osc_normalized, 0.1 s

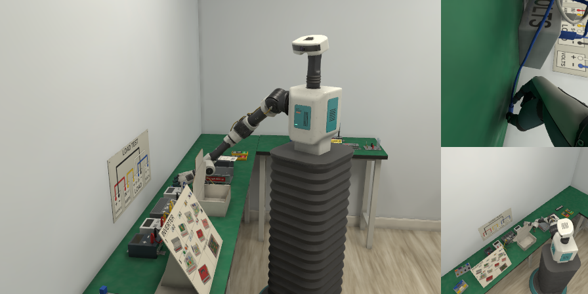R 246 -714 11, 14 -83 -55, 99 13 5, 9, tips 14 30 124, 15 64 125, 6 43 74, -10 40 66, -21 39 60. Base. Camera 1626 973 920, -69 -66 -30, -69 72 -1

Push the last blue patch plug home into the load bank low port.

[0.009, -0.015, -0.001, -0.005, 0.001, -0.006, 0.81, 0.000, 0.000, 0.000, 0.000, 0.000, 0.000, 0.000, 0.000, 0.000, 0.000, 0.000, 0.000, 0.000, 0.000, 0.000, 0.000, 0.000, 0.000]
